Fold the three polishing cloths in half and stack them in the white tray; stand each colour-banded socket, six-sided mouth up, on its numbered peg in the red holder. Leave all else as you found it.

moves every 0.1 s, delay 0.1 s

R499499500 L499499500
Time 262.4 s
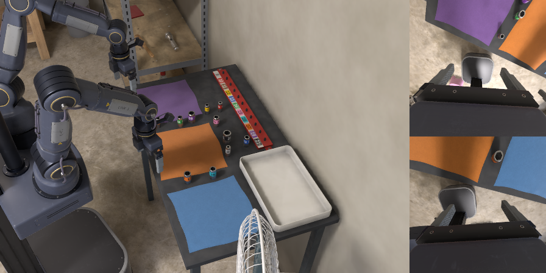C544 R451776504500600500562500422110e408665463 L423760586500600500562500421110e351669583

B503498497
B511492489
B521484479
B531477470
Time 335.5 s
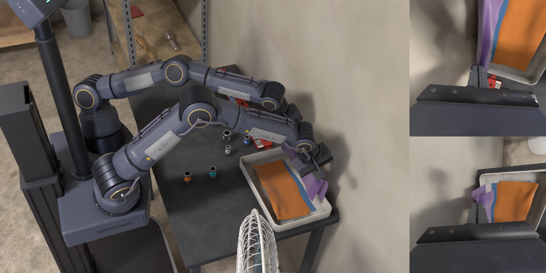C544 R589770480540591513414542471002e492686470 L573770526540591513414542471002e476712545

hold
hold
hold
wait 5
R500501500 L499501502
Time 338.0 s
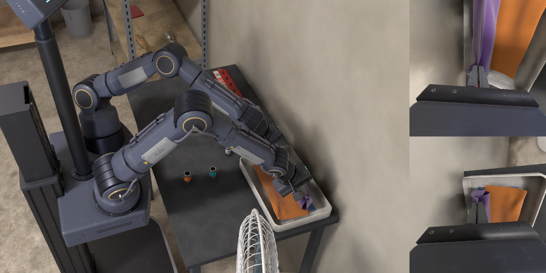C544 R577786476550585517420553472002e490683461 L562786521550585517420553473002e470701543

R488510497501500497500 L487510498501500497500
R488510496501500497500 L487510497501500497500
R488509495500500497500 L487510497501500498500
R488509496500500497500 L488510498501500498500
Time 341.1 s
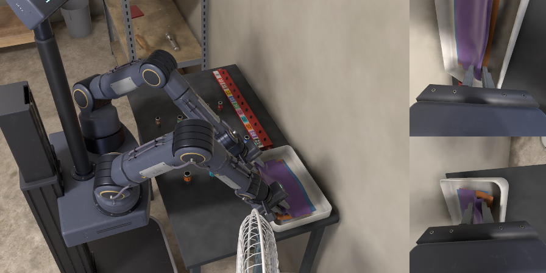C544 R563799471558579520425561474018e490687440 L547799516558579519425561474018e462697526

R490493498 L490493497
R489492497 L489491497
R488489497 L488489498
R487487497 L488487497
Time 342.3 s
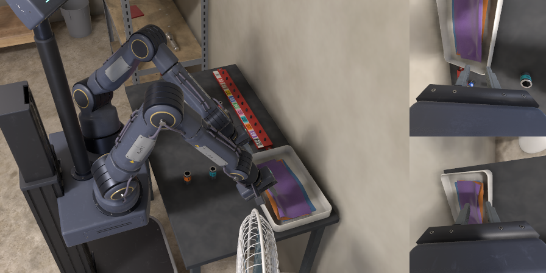C544 R548782470546587516417549472037e472671453 L533782516546588515417548472037e454683539

R492488505498500505500 L491489505498500505500
R494492504499500504500 L494493503499500504500
R497496501 L497496502
hold
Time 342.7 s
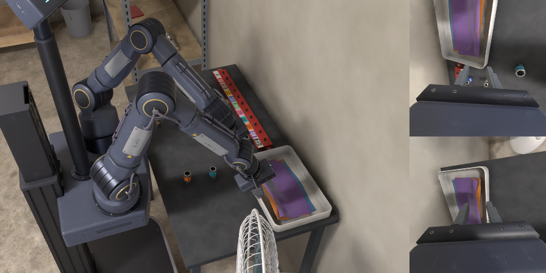C544 R546777472540591514414542471041e468668459 L530778517540591514414542471041e453680546

hold
R498499501
hold
R497498500499498500500 L498499500499498500500
R495498499498496500500 L496499500498495500500
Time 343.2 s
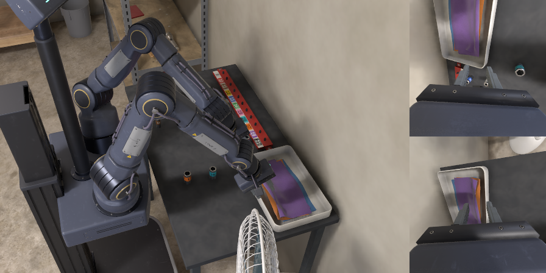C544 R545778472540591514414542471041e468668460 L530778517540591514414542471041e453680546

R492497498498493501500 L493499500497492499500
R489496497497490501500 L491500499496490499500
R486495495497487502500 L489500498495487500500
R485495495496486502500 L488500499495485500500
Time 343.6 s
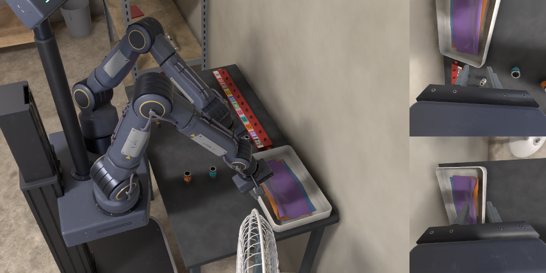C544 R543777471537592515417540461041e466667457 L528778517539591514418541460041e452679545

R485495494496486502500 L488499499495485500500
R484494494496485502500 L488500499494484500500
R484494494496485502500 L488500499494484500500
R484495495496486502500 L488500498494484500500
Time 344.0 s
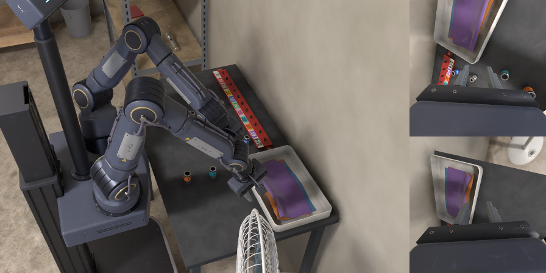C544 R536775468531594517427535442041e461666451 L523778516535592515430537439041e450678543

R484495494495486502500 L488500498494485500500
R484495494495486502500 L488500499495485500500
R484494494496485503500 L487500499495484500500
R485494494496485503500 L488500498494484500500
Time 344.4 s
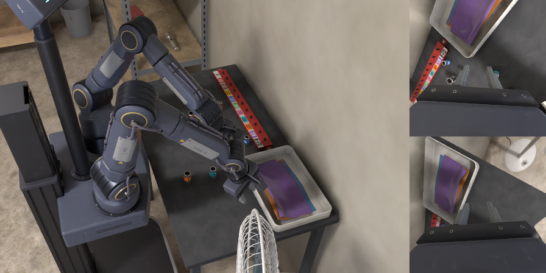C544 R530773465525596516441528425041e457665447 L518778515532594515447531421041e447676541

R485495494496485502500 L488500498494484500500
R484495494496486502500 L488500499494485500500
R484495494496486502500 L488501498494485500500
R483496494496485502500 L488502498494484500500
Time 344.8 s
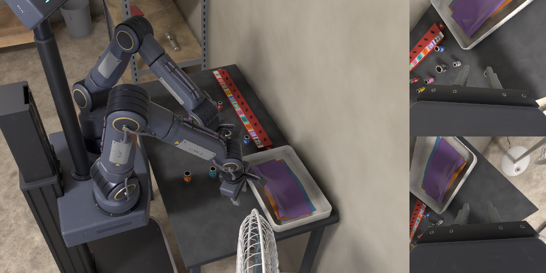C544 R523771462517597516458522412041e453664443 L513779514528595514468523408041e444675540

R483497494496486502500 L488503499495485500500
R483497494495486502500 L489504499495485500500
R484497495495485502500 L490505499494485500500
R484497495496485503500 L491507499494484500500
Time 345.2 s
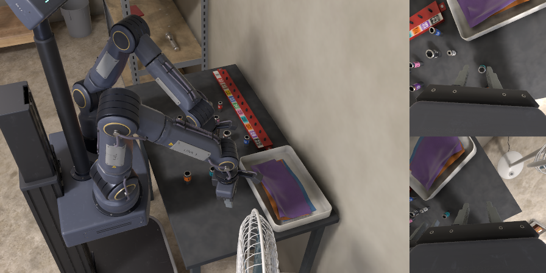C544 R517769459511599512479515403041e448664440 L509780513525596512491515402041e442674538

R483498494496486503500 L493508499494484500500
R483499494496486502500 L494509499495485500500
R483499495496485502500 L495510500495485500500
R484499495496486502500 L497510500494485500500
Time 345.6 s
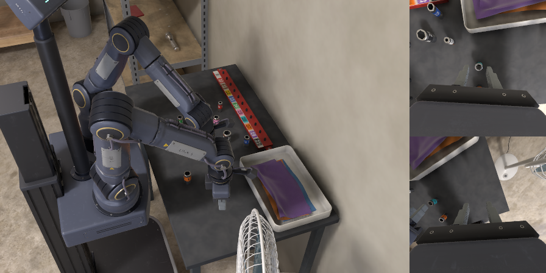C544 R510769456505600508501508400041e445664437 L506784513522597510515506401041e442674536

R484499495496486502500 L498510500495488500500
R485499496496487502500 L498509501498494500500
R487499496497489502500 L498508501499497500500
R490499497497492501500 L499505500
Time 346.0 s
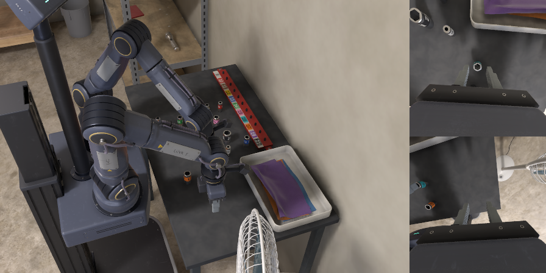C544 R503769454501600503522503402041e441664434 L505789513521598507531501405041e444676534

R492499498498494501500 L499504501
R494499499499496501500 L499503501
R496499499499498500500
hold
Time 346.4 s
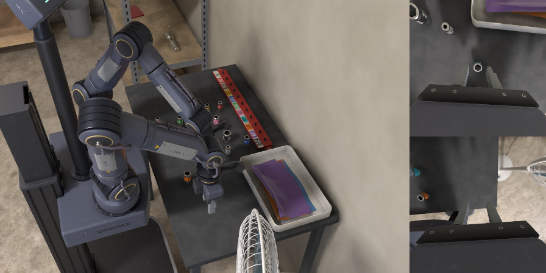C544 R500769452499600500531500405041e439665433 L505791513521598507532500405041e445677534

hold
hold
L499503500
L499507500
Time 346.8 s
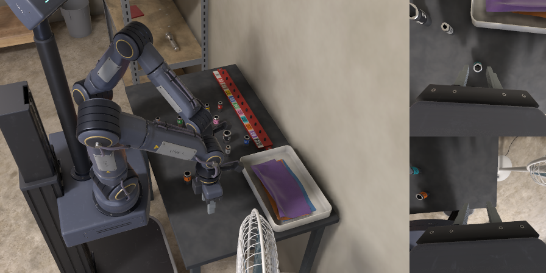C544 R500769452500600500532500405041e439665432 L505791513521598507532500405041e445677534

L499510501
L499512501
L499513501
L499513501
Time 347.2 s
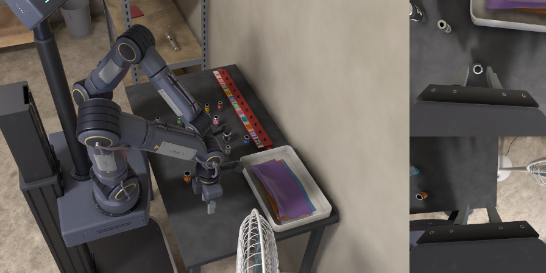C544 R500769452500600500532500405041e439665432 L505795513521598507532500405041e447679532

L499511501
L499509500
L499505500
L499503500
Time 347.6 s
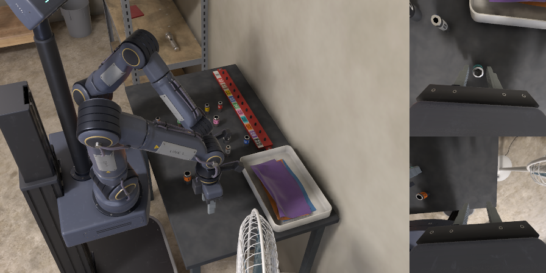C544 R500769452500600500532500405041e439665432 L505801513521598507532500405041e449682530

L499502501
hold
hold
L499499500500500500489
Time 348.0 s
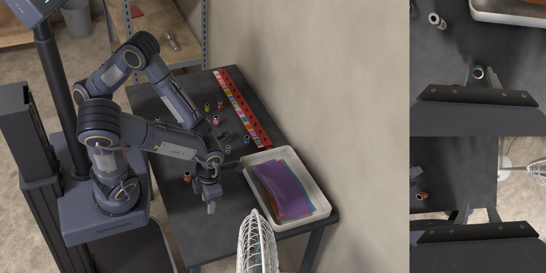C544 R500769452500600500532500405041e439665432 L505802513521598507532500405041e450682529

hold
hold
hold
L499499501500500499492
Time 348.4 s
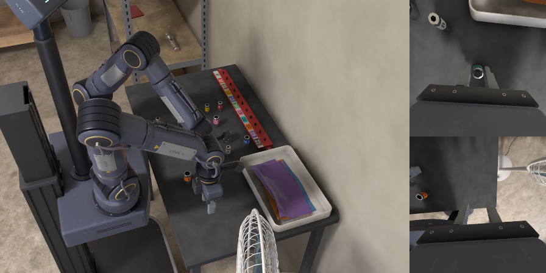C544 R500769452500600500532500405041e439665432 L505802513521598507532500405030e450682529

hold
hold
hold
L499499500500500500490
hold
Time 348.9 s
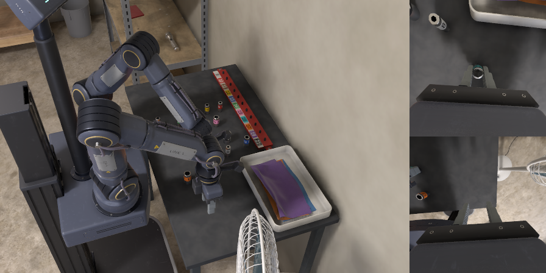C544 R500769452500600500532500405041e439665432 L505802513521597507532500405022e450682529

hold
hold
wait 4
L499495501
L499491501
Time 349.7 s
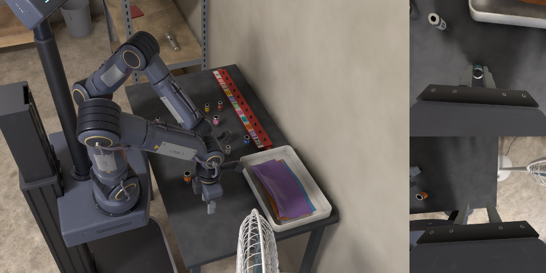C544 R500769452500600500532500405041e439665432 L505802513521597507532500405022e450682529

L498486500
L498481500
L499476501
L500472502
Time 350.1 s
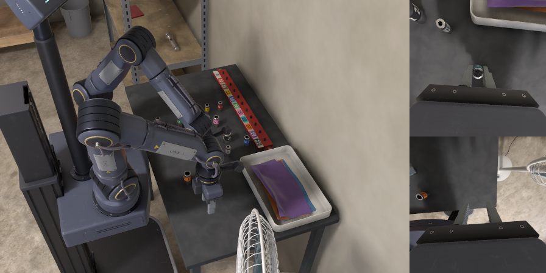C544 R500769452500600500532500405041e439665432 L505795513521597507532500405022e447679531

L504472509
L508475518
L513486527
L517494533
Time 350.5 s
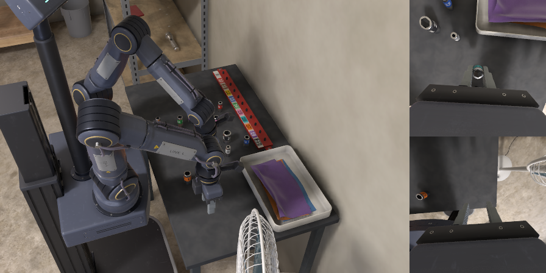C544 R500769452500600500532500405041e439665432 L508784518521597507532500405022e443674538

L518499535
L518499537
L517499536
L517499536
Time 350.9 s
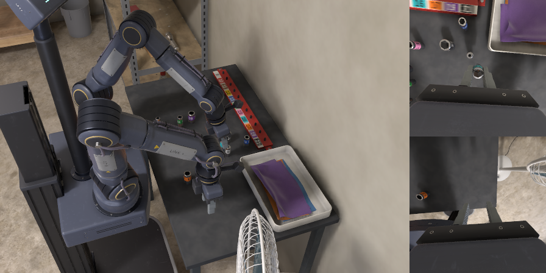C544 R500769452500600500532500405041e439665432 L516784533521597507532500405022e447675547

L517499536
L517499536
L518499536
L518499537
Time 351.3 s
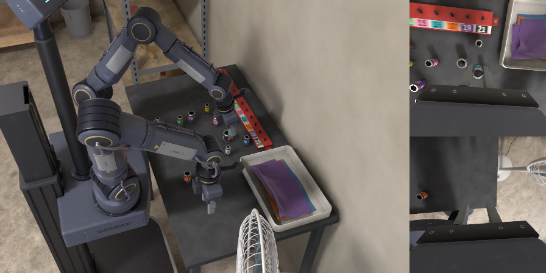C544 R500769452500600500532500405041e439665432 L524784549521597507532500405022e451677556

L517499535
L517499535
L518499536
L517499536
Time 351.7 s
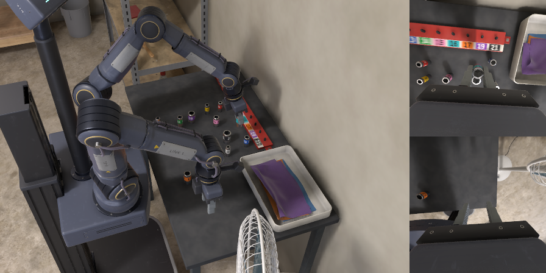C544 R500769452500600500532500405041e439665432 L532784564521598507532500405022e455681565

L517500535
L517499534
L517499533
L515501530
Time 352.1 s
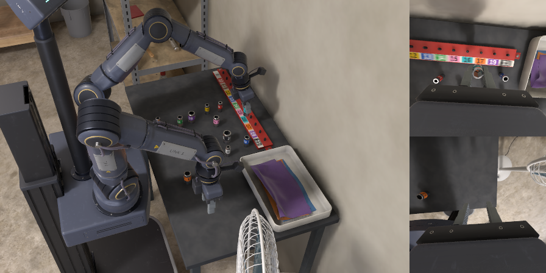C544 R500769452500600500532500405041e439665432 L541784580521598507532500405022e459687573

L511506523
L508512517
L504515510
L501515504
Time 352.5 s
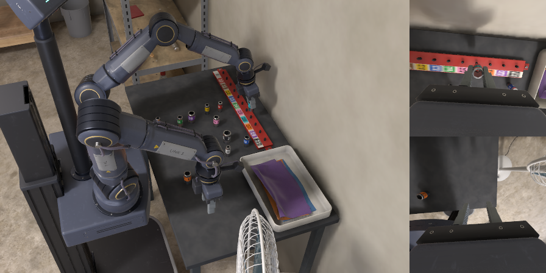C544 R500769452500600500532500405041e439665432 L545788589521598507532500405022e463694578

L499511501
L499508500
L499503500
hold
